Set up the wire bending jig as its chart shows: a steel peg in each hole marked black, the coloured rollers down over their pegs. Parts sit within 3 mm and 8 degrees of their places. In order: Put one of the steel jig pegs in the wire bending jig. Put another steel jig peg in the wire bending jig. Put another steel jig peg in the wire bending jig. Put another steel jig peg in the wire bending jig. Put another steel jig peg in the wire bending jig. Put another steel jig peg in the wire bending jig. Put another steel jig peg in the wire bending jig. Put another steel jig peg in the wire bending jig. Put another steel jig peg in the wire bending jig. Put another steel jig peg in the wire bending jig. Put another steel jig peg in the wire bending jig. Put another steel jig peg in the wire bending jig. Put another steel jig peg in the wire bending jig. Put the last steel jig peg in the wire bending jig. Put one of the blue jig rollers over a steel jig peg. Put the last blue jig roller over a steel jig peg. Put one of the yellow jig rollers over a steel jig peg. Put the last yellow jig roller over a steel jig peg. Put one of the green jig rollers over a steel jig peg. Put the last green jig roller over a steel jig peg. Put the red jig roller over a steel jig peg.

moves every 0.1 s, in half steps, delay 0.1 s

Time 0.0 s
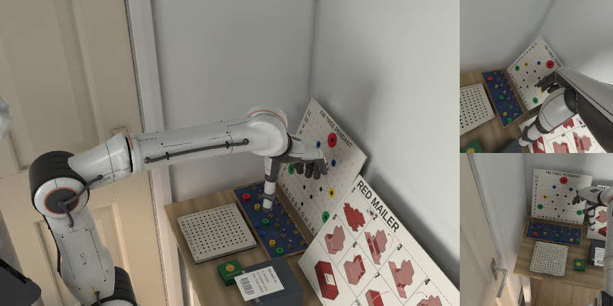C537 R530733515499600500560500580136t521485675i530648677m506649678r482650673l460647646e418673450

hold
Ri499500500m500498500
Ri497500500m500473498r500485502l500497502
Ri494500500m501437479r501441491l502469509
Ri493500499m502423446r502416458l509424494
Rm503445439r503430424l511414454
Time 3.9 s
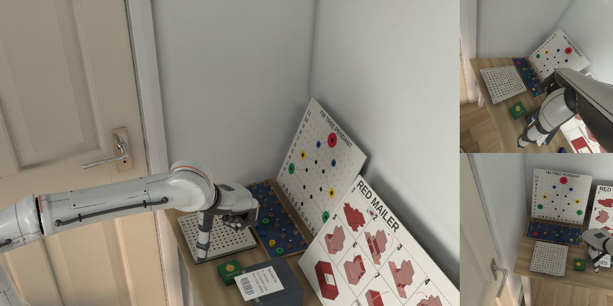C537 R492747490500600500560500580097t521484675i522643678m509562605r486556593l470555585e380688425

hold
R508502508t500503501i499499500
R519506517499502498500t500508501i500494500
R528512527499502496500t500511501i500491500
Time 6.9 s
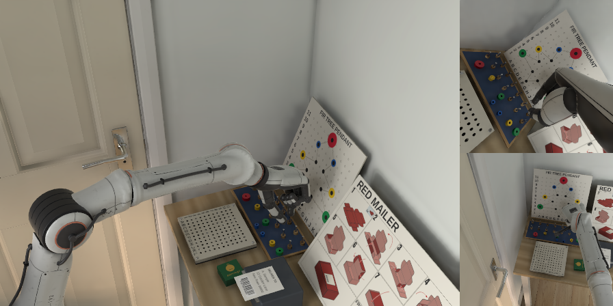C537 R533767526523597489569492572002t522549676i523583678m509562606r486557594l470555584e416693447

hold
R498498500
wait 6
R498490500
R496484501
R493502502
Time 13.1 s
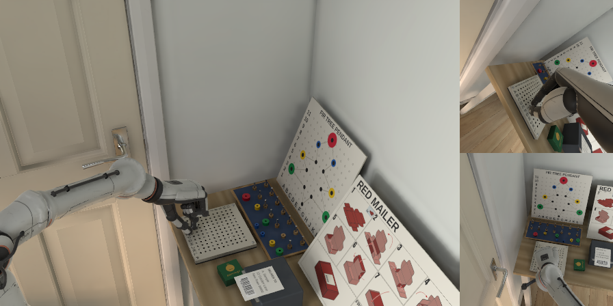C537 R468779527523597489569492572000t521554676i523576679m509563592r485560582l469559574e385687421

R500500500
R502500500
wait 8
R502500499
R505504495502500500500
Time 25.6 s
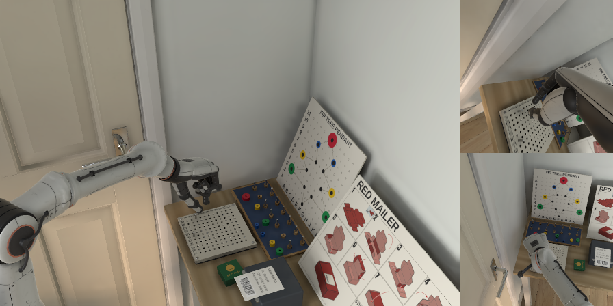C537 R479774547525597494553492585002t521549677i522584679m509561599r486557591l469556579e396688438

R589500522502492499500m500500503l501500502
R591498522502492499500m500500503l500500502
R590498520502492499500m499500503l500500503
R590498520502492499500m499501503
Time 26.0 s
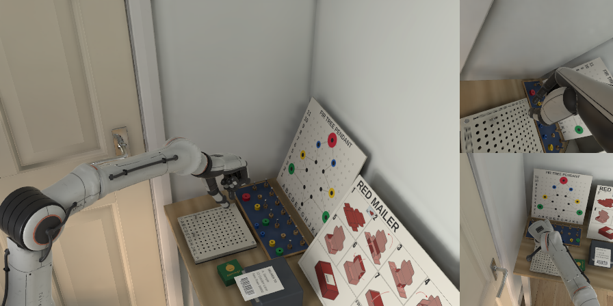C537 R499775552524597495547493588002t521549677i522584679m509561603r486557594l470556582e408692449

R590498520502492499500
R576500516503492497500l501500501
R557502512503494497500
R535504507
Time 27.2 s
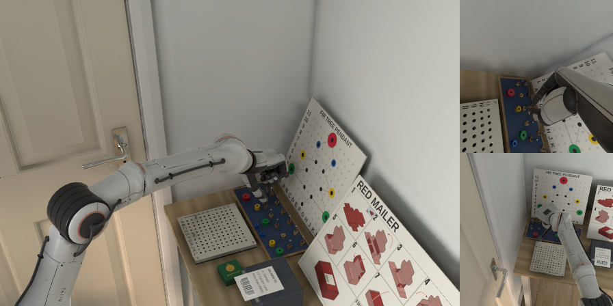C537 R520776558526597497540492591003t521549677i522584679m508562605r486557594l470556584e421699457

R498518500
R498522500
R498518500t500504500i500495500
R500514498t500506500i501493500
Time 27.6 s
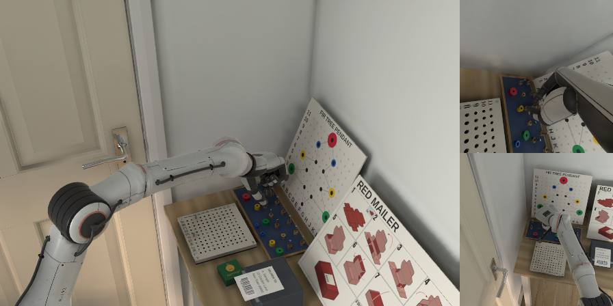C537 R520780558526597497540492591003t521549677i522584679m508562605r486557594l470556584e421699458

R500508498i501493500
R499502498t500505500i501493500
Rt500501499i500497499
Rt501504498i501494498m500500499r500500498l500500499
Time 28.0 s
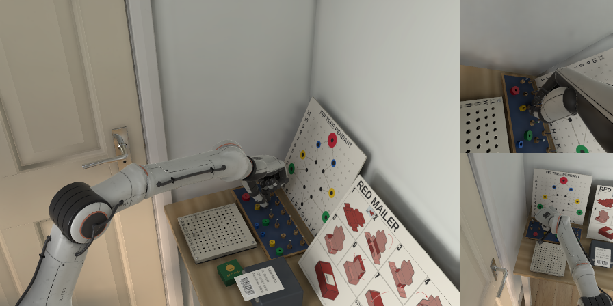C537 R520782558526597497540492591000t521554677i523577679m508562605r486557594l470556584e422699458

Rt501507497i501493497m501500495r500500496l500500496
Rr500500496
Ri501494498m500500495r500500496l501501496
Rm500500496r500500496l501501497
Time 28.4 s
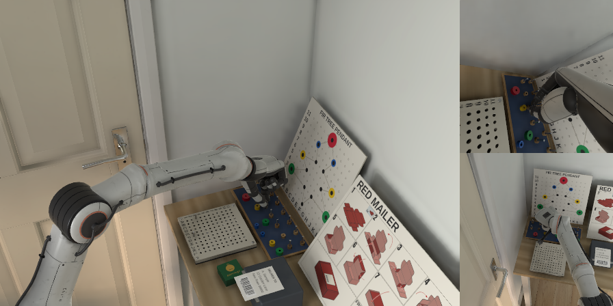C537 R520782558526597497540492591000t521555676i523576678m509562601r486557590l470556581e422699458

R500492500m500500496r500500496l501501497
R500484500t501506499m500500496r500501496l500501497
R499476498m500500496r500501496l500501497
R497472495m500500496l500501497
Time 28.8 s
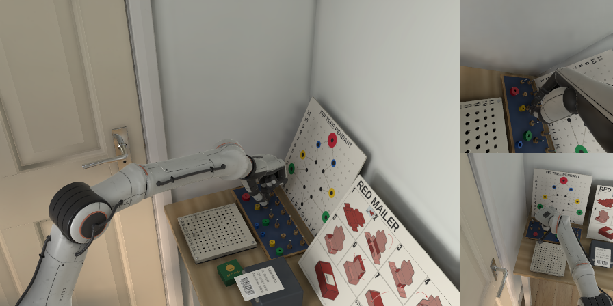C537 R520780558526597497540492591000t521555676i523576678m509562595r486557585l470558576e421699458

R484472490502496500500m500501497r500501497
R468476480500490500500
R446486466500482500500m500501499r499502499
R430494458500478500500
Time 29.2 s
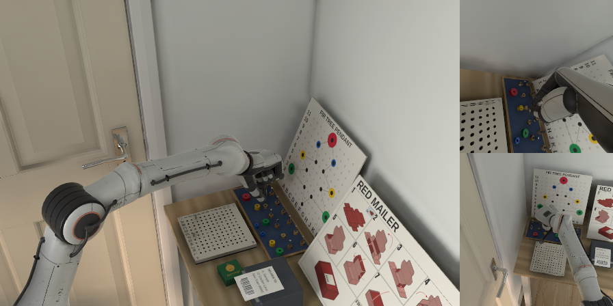C537 R515775555526596499535491593000t521555677i523576678m509563592r486558582l469558574e416695452

R421498452500474502500
R416500449500472502500
R416500449499474504500
R416500449497474503500
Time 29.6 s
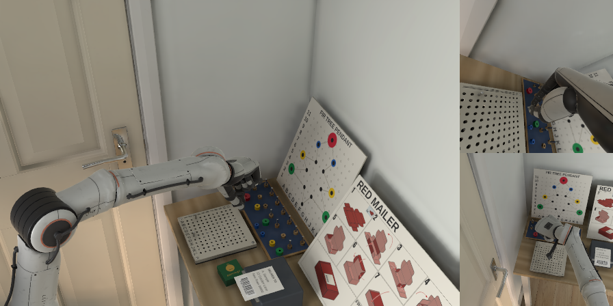C537 R498775545527596505516491598000t521555677i523576678m509564592r486559582l469558574e404689441

R416500449497472503500
R418500449499472504500
R430506456499476504500
R448514467497482503500
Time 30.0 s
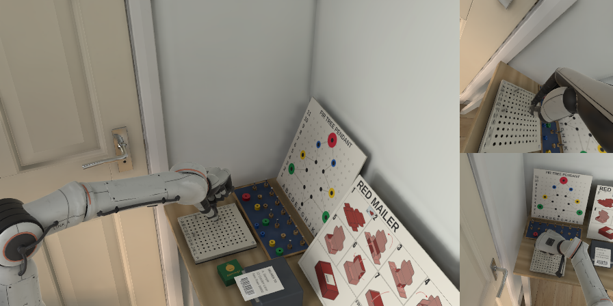C537 R480775534526596510495490599000t521555677i523576678m509564592r486559582l469558574e392687431

R471520483
R487520493
R497512497499498504500
R500504498499498504500
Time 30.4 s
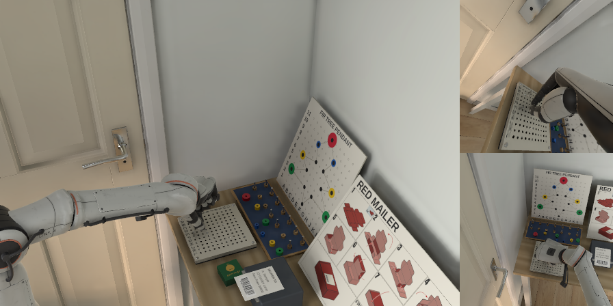C537 R474779531524596511490491599000t521555677i523576678m509564592r486559582l469558574e391687429

hold
hold
hold
hold
hold
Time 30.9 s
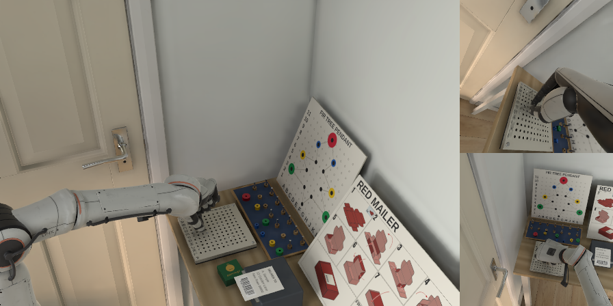C537 R474779531523597511489492599000t521555677i523576678m509564592r486559582l469558574e392687430

R500500502500500502500
R501502504499500506500
R503504505499500506500
R503504503
R501504502
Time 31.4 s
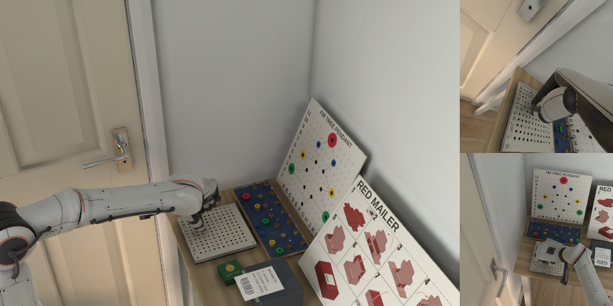C537 R474780532520598510489492599000t521555677i523576678m509564592r486559582l469558574e394687432

R502504500
R500504500
R499504498
R499504498
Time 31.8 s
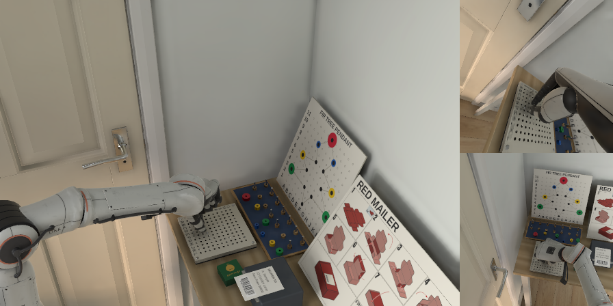C537 R475781532520598510489492599000t521555677i523576678m509564592r486559582l469558574e394687432

R499504498
hold
hold
hold
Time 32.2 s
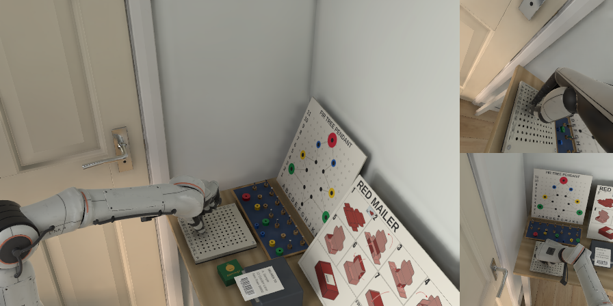C537 R474782532520598510489492599000t521555677i523576678m509564592r486559582l469558574e394687432

R500500500t500503499i500497499
R500502500t500501500i500499500
Rt500499500i500501500
R500498498t500498500i500502500
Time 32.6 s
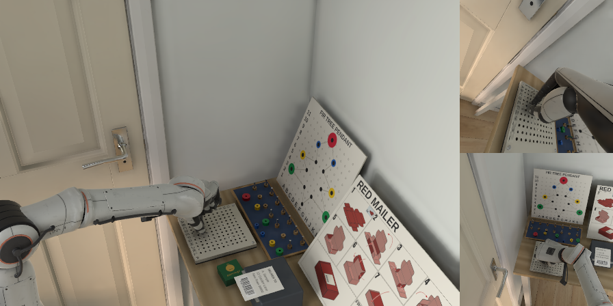C537 R474782532520598510489492599000t521554677i523577679m509564592r486559582l469558574e395687432

R500490498t500498500
R500482498t500497500i499503500
R499474498t500495500i499506500m500500503r500499503l500498503
R500470500t500499500i499503500m500502505l500498505
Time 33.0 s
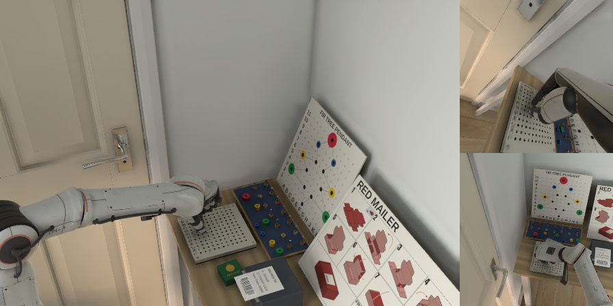C537 R475780532520597510489492599000t521551677i523579678m509564592r486559582l469558574e394687432

R516472504t501499500i500504500m500498509r500498509l500499504
R533476510m500499506
R556488516t500499500i500501500r500499506l501500502
R573496522500500498500m500500503r500500503l501500502
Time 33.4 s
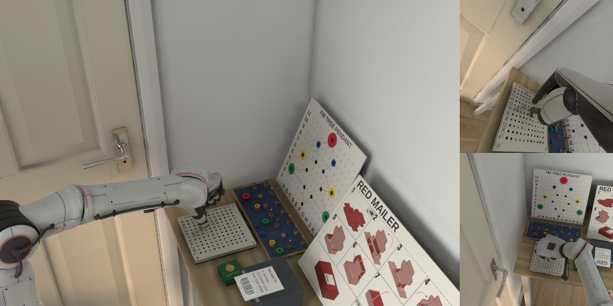C537 R479774534520598510489492599002t522550677i523584678m509563601r486557591l469557579e398688435

R585500525r500500502l500500502
R585500525501500496500m499500503l500500502
R587500525m499500502l500500502
R586498527503502497500m500499502l501500502
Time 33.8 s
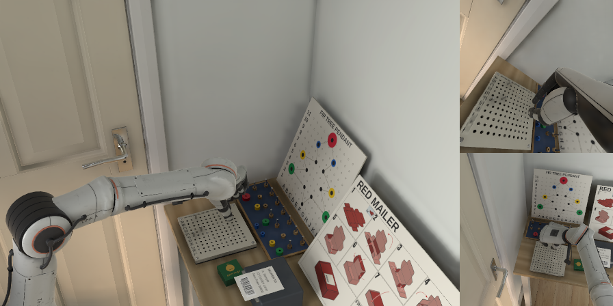C537 R500774540521597509489493599003t521549677i522584679m509563604r486557593l469556582e413692444

R590498526l501500502
R585498525
R573500522503500495500l500499501
R556502516l500499501
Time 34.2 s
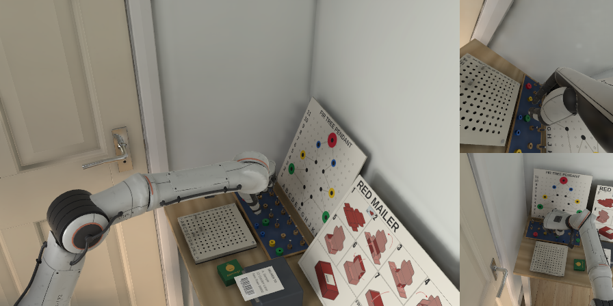C537 R517774546521597510489492599002t521549677i522584679m509562605r486557594l470556584e427700452

R535504510
R517506506
R506504501
Rl501500500
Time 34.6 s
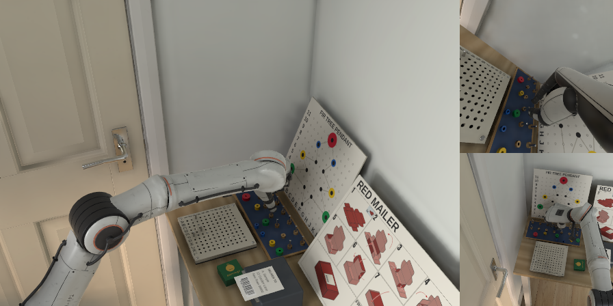C537 R524776548523597511489492599002t521549677i522584679m509562605r486557594l469555584e431703454

hold
hold
hold
R496508499
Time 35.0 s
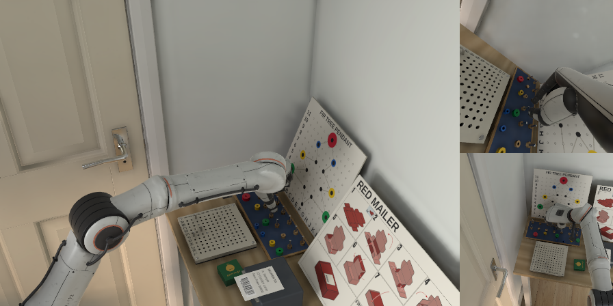C537 R524776548523597511489491599002t521549677i522584679m509562605r486557594l470555584e431702454

R497518497
R499522498
R499520498t500503500i500496500
R498514500t500506500i500494500
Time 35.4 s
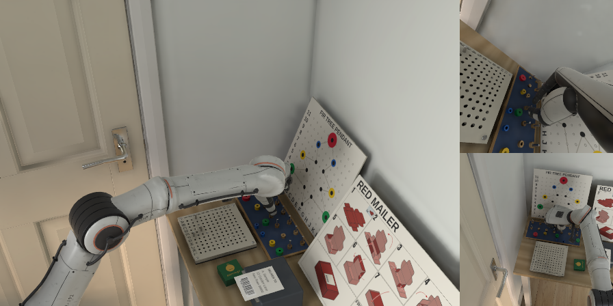C537 R524780547523597511489491599002t521549677i522583679m509562605r486557594l470555584e432703454

R498508500i501494500
Rt500505500i501493500
Rt500505500
Rt501503499i501495498m500500499
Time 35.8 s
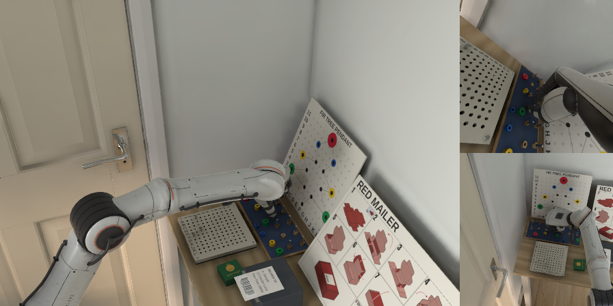C537 R524782548523597511489491599000t521555677i523577680m509562605r486557594l470555584e432703454

Rt501505498i501494497m500500496r500500496l500501497
Rt501507497i501495497m500499495l501500496
Rt501508497i500498498m500500495r500500496l501501496
Rt500505498i500498499r500500498
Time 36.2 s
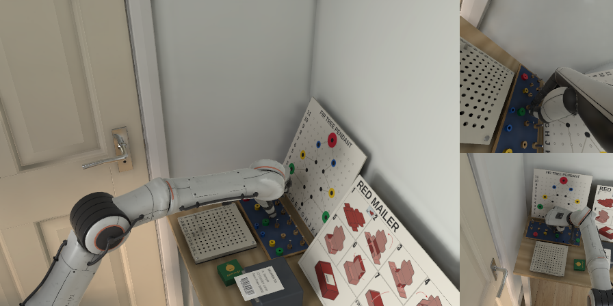C537 R524782548523597511489491599000t521554677i523575679m509561601r486557590l470556581e432703454

Rt500499500i500497500m500500501r500500501l500500501
Rt500496501i501494499m500500503r500500502l500500502
Rt500496501i500498500
Rt500497500i500501500l500500501
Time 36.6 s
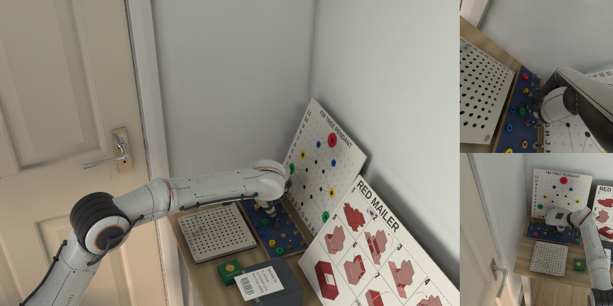C537 R524782548523597511489491599000t521552677i523575679m509561602r486557591l470556582e432703454

Rt500498500i500503501
Rt500495500i499507500m500500501r500500501
Ri499509500m500500502r500500502l500500502
Rt500499500i499506499m500500502
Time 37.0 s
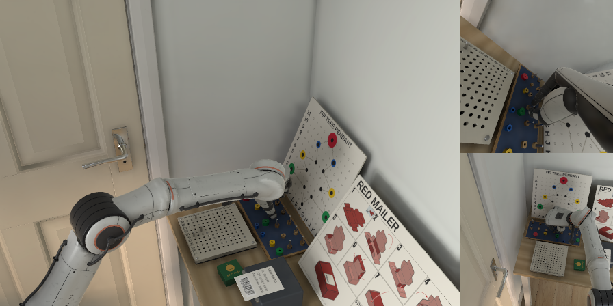C537 R524782548523597511489491599002t521548677i523579679m509561603r486557592l469556582e432703454

Rt501503499m500500502l501499502
Rt501506499i501494499r500500501
Rt500507500i501494500
Ri501494500
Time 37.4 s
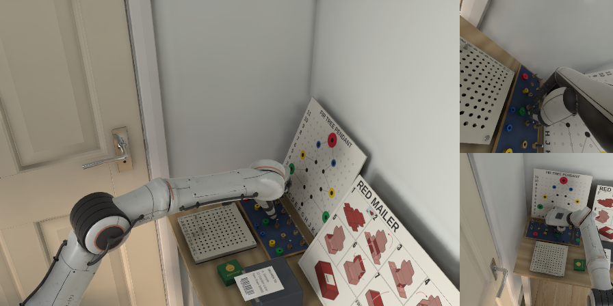C537 R524782548523597511489491599000t522550676i523581678m509561605r486557593l470555585e432703454

Rt500504500i501495500
Rt500505500i500495500
Rt500503499i500497499
Rt501506498i501494498m500500496r500501497l500501497
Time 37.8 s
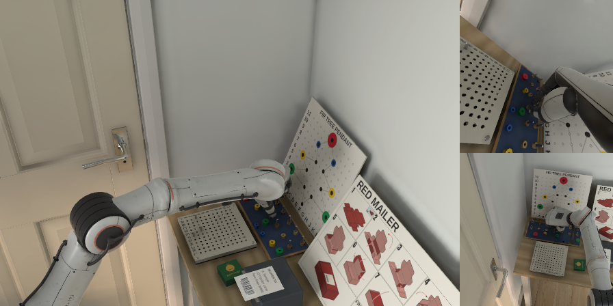C537 R524782548523597511489491599000t521554677i523577679m509561605r486557594l470555585e432703454

Ri501494497r500500496l501500496
Rt500508498i501492498m500500495r500500496l501501496
Rt500508498m500500495r500500496l501501496
R498492500r500500496
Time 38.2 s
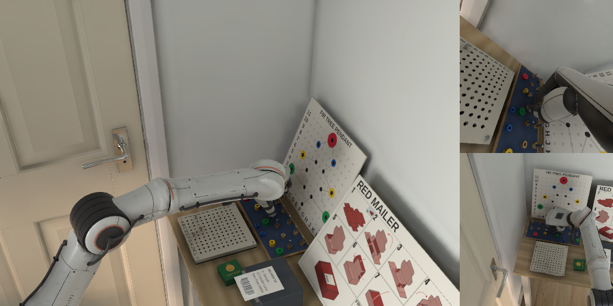C537 R524782548523597511489491599000t521555677i523577679m509562600r486557590l470556580e432703454

R498484500m500500496r500501496l500501497
R499476498t501508498i501491497m500500496r500501496l500501497
R495474497m500500496l500501497
R481472493m500501497r499501497l500501497
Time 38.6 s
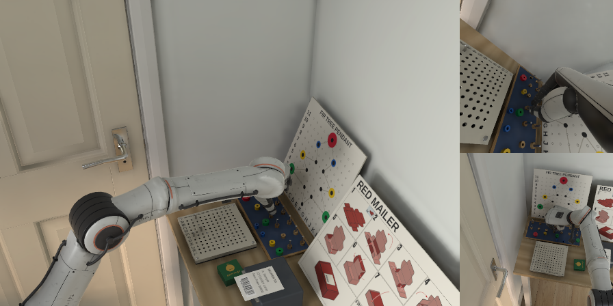C537 R524778547523597511489491599000t521555677i523576679m509562594r486558584l470558576e431702454

R461476491
R434484484i501492497m500501499r499502498
R413494479
R401496476
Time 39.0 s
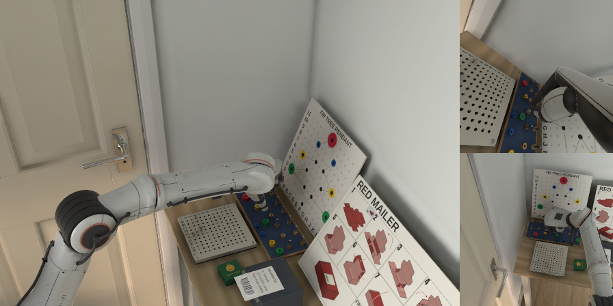C537 R510775544524596511490491599000t521555677i523576679m509563592r486559582l469559574e420695448

R397498475
R397498475
R399498475
R415504477
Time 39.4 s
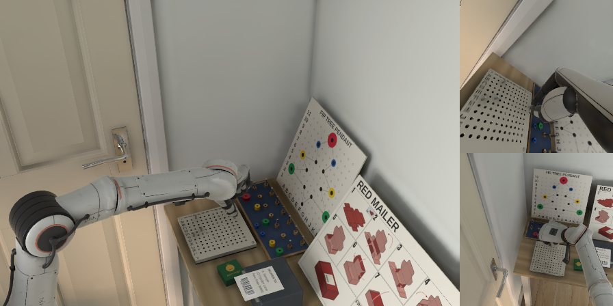C537 R488775539524596512490491599000t521555677i523576679m509563592r485559582l469559574e402689438

R434512484
R463518491
R486518497
R497510497
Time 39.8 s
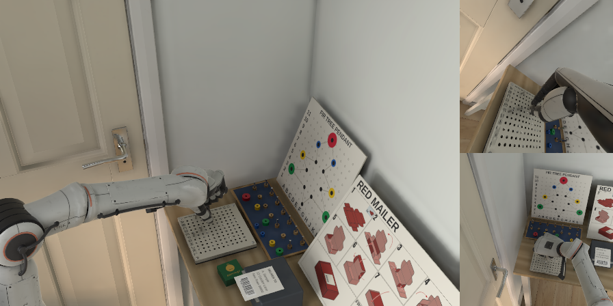C537 R479778537524596511490491599000t521555677i523576679m509563592r485559582l469559574e396688434

R500502498
hold
hold
hold
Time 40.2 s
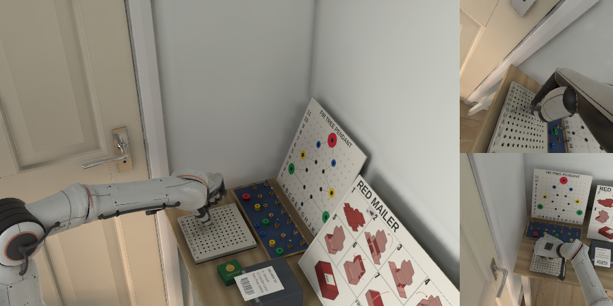C537 R479779537523597511489491599000t521555677i523576679m509563592r485559582l469559574e397688434

hold
hold
R500500500499500504500
R504502501498500508500
R507506504498500508500
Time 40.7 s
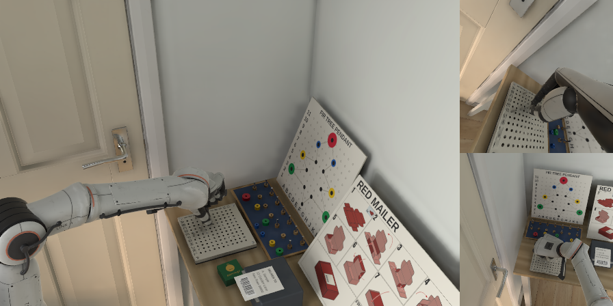C537 R479779537521597510490492599000t521555677i523576679m509563592r485559582l469559574e398688435

R505506503
R501504502
R500504500
R498504500
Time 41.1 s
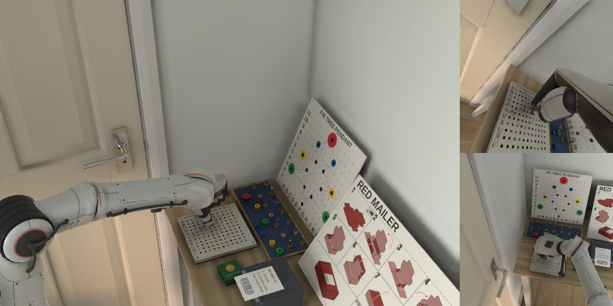C537 R480781538519598510490492599000t521555677i523576679m509563592r485559582l469559574e400688437

R499504498
R499504498
R500504498
hold
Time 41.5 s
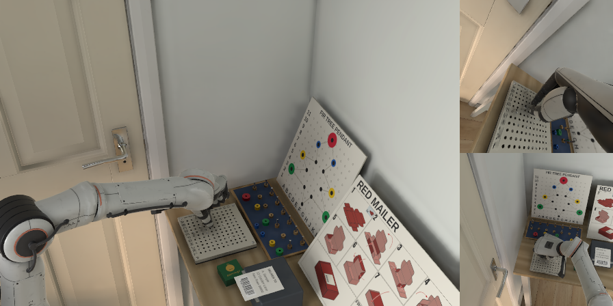C537 R480782537519598510490492599000t521555677i523576679m509563592r485559582l469559574e400688437

R498500500
hold
hold
R500498498
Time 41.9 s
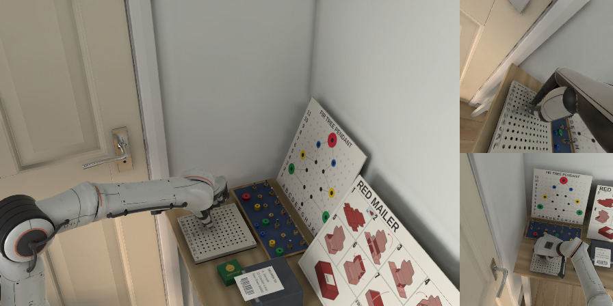C537 R479782538519598510490492599000t521555677i523576679m509563592r485559582l469559574e400688437

R500500498t501504499i501496499
Rt499500500i500499500
Rt500499500i500501500
Rt500498500i500501500
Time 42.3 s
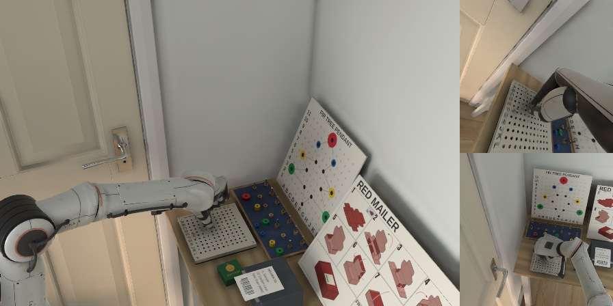C537 R480782537519598510490492599000t520554677i523577679m509563592r485559582l469559574e400688437

R498494500t501498500i500502500
R499486498t500497500i499503500
R500478498t500494500i499508500m500498504r500498503l501498503
R500472498t500496499i499506499m500497506r500498506l500498505
